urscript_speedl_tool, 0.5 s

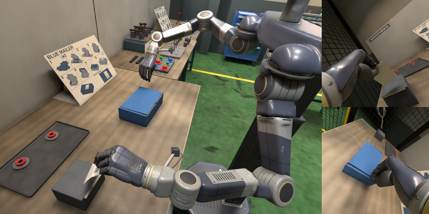R -33 501 919, -5 99 -13, -35 -13 -93, 0, tips 15 41 124, 21 51 126, 4 49 125, -13 51 121, -27 53 109. L -130 436 302, -78 57 24, 55 82 -17, 0, tips 14 -42 122, 17 -53 125, 3 -50 123, -10 -43 56, -22 -41 51. Base. Camera 1481, 5 61 79, 100 -8 0

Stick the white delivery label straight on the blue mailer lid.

speedl(in_tool([0.001, 0.000, -0.001, 0.00, 0.00, 0.00]), a=5) # right
rq_move(255) # right
set_thumb([0.000, 0.000, 0.000]) # right
set_index([0.000, 0.000, 0.000]) # right
set_middle([0.000, 0.000, 0.000]) # right
set_ring([0.000, 0.000, 0.000]) # right
set_little([0.000, 0.000, 0.000]) # right
speedl(in_tool([0.177, -0.031, 0.000, 0.00, 0.01, 0.03]), a=5) # left
rq_move(255) # left
set_thumb([-0.001, 0.001, 0.002]) # left
set_index([0.000, 0.002, -0.002]) # left
set_middle([0.000, 0.002, -0.001]) # left
set_ring([0.000, 0.000, 0.000]) # left
set_little([0.000, 0.000, 0.000]) # left
set_base([0.000, 0.000, 0.000])
